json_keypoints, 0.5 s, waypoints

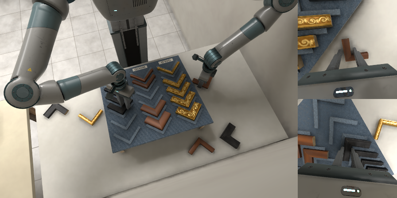R 435 -141 101, 22 -2 -98, -69 -71 -14, 28. L 395 319 22, 0 0 -100, -73 68 1, 47. Base. Camera 818 -104 1086, -36 9 -93, 28 96 -2
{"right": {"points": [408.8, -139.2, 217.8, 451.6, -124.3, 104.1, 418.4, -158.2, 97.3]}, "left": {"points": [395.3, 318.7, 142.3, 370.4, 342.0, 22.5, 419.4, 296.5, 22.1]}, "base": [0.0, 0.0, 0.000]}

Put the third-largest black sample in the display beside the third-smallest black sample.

{"right": {"points": [408.9, -138.5, 215.7, 457.0, -119.1, 103.1, 413.6, -163.7, 94.4]}, "left": {"points": [394.7, 318.3, 139.9, 385.2, 327.3, 20.0, 403.7, 310.1, 19.9]}, "base": [0.1, 0.2, 0.000]}
